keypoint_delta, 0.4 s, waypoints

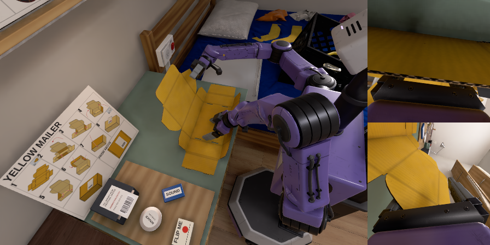R -30 603 686, -53 9 -84, 32 -90 -30, 94. L 47 731 501, -58 78 25, -40 0 -92, 90. Base. Camera 751, -8 80 60, 100 10 0

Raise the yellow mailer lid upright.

R589508470483481503550519480 L496513500502504496508504504 B500500500
